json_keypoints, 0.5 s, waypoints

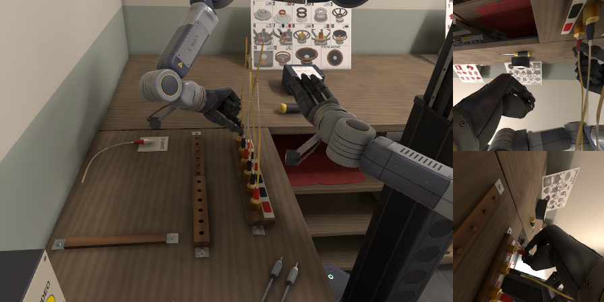R 311 -177 72, -74 26 -62, -32 -95 0, 0, tips 15 37 124, 16 58 126, 6 45 63, -10 43 56, -22 42 51. L 197 -150 196, 34 -82 46, 48 57 66, 0, tips 15 -41 123, 22 -51 126, 4 -50 125, -12 -51 122, -27 -53 109. Base. Camera 466 542 493, -14 -82 -56, -99 15 3
{"right": {"points": [400.3, -208.0, 146.4, 314.1, -167.9, 72.5, 307.7, -186.8, 72.5], "thumb": [15.1, 37.2, 124.3], "index": [16.0, 57.9, 125.5], "middle": [6.4, 44.5, 63.0], "ring": [-9.7, 42.6, 56.1], "little": [-21.9, 41.8, 51.0]}, "left": {"points": [156.1, -51.9, 140.0, 201.4, -144.5, 202.2, 191.7, -156.0, 188.9], "thumb": [14.6, -41.3, 123.5], "index": [21.5, -50.9, 125.7], "middle": [4.5, -49.7, 124.6], "ring": [-12.3, -51.1, 121.7], "little": [-27.4, -52.9, 109.4]}, "base": [0.0, 0.0, 0.000]}

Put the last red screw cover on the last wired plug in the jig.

{"right": {"points": [381.2, -241.0, 139.1, 316.3, -171.4, 65.4, 303.1, -186.4, 65.4], "thumb": [16.0, 46.1, 121.5], "index": [17.4, 48.2, 122.4], "middle": [6.3, 44.5, 62.9], "ring": [-9.8, 42.8, 56.0], "little": [-21.6, 41.8, 50.9]}, "left": {"points": [156.2, -51.6, 140.1, 201.5, -144.2, 202.3, 191.8, -155.7, 189.0], "thumb": [14.7, -43.6, 122.9], "index": [20.7, -47.7, 124.7], "middle": [4.5, -49.2, 124.4], "ring": [-12.3, -51.3, 121.7], "little": [-27.1, -53.0, 109.3]}, "base": [0.1, 0.0, 0.000]}
